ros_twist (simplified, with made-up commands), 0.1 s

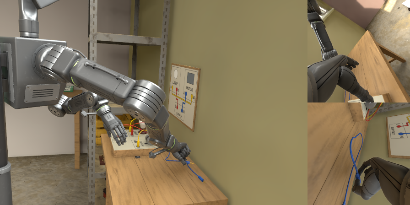R 514 -425 36, 35 -58 -73, 85 52 -1, 2, tips 15 29 90, 17 49 92, 6 38 53, -8 35 47, -18 35 43. L 323 -171 109, 33 -6 -94, 18 98 0, 81, tips 13 10 103, 18 -89 104, 3 -90 105, -11 -90 102, -24 -88 86. Base. Camera -267 -942 492, 71 67 -21, 69 -72 7

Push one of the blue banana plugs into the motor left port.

right_twist: {linear: {x: -0.006, y: 0.110, z: 0.179}, angular: {x: 0.46, y: 0.29, z: 0.25}}
right_gripper: {position: 0.000}
right_thumb: {thumb_x: 0.000, thumb_y: 0.000, thumb_z: 0.000}
right_index: {index_x: 0.000, index_y: 0.000, index_z: 0.000}
right_middle: {middle_x: 0.000, middle_y: 0.000, middle_z: 0.000}
right_ring: {ring_x: 0.000, ring_y: 0.000, ring_z: 0.000}
right_little: {little_x: 0.000, little_y: 0.000, little_z: 0.000}
left_twist: {linear: {x: 0.000, y: 0.000, z: 0.000}, angular: {x: 0.00, y: 0.00, z: 0.00}}
left_gripper: {position: 0.081}
left_thumb: {thumb_x: 0.000, thumb_y: 0.000, thumb_z: 0.000}
left_index: {index_x: 0.000, index_y: 0.000, index_z: 0.000}
left_middle: {middle_x: 0.000, middle_y: 0.000, middle_z: 0.000}
left_ring: {ring_x: 0.000, ring_y: 0.000, ring_z: 0.000}
left_little: {little_x: 0.000, little_y: 0.000, little_z: 0.000}
cmd_vel: {linear: {x: 0.000, y: 0.000}, angular: {z: 0.00}}
